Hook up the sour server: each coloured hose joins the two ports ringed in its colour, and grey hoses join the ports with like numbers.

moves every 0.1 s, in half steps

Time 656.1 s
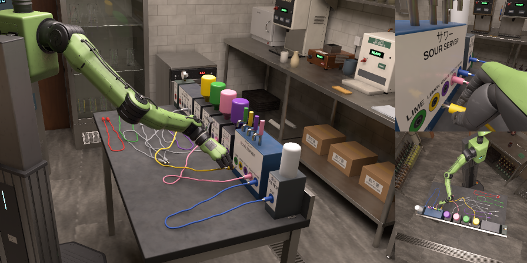C525 R540695583552585510544483412004t515533624i516558626m506545562r490543556e451627559

hold
hold
hold
R509500504502500501500
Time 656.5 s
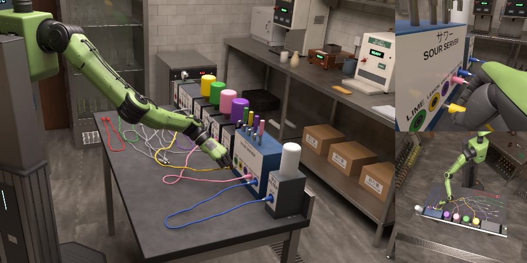C525 R540695583552585510544483412004t516533624i516558626m506545562r490543556e451627559

R520500506
R519500508502500501500
R513500506502500501500
R511500505
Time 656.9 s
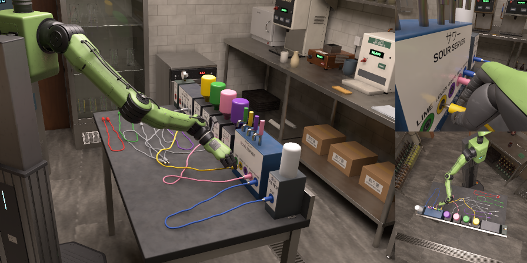C525 R544695584551585511544485412004t516532624i516558626m506545562r490543556e452628563

R511498505503500499500
Rt501511497i502489496
Rt502514496i502487495
Rt503516495i503485494
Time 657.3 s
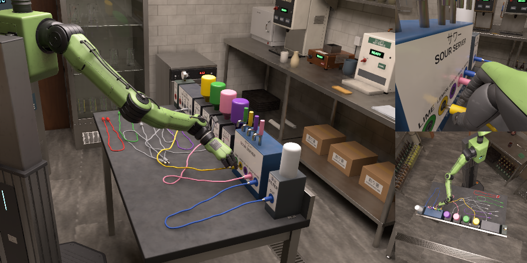C525 R544695584551585511544485411004t513532624i516558625m506545562r490543556e452628564

R506498502500498500500t504518494i503483494
R505498503t504520493i503481493
Rt505522492i504479492
R503500502
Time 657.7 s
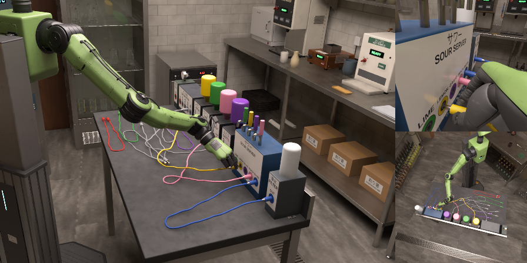C525 R544695584551585512544485412004t513533624i516558626m506545562r490543556e452628564

R499500502
R496498499
R493496496498500499500
R492494494t503518494i503484494
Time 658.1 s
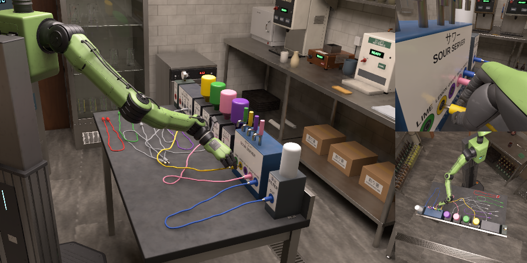C525 R544695584552585511545484412004t515533624i516557626m506545562r490543556e452628563

R495496497498500499500t502512496i501490496
Rt502510497i501491497
hold
R499500502
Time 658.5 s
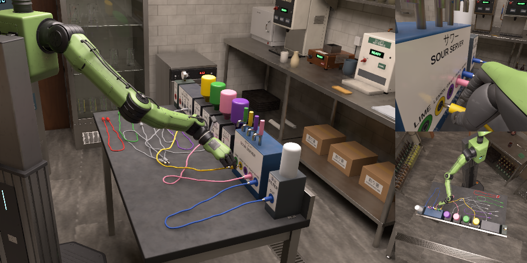C525 R543694583552585511544484412004t516533624i516558626m506545562r490543556e452627562

hold
hold
R496502499
R496504499
R501502503502500501500
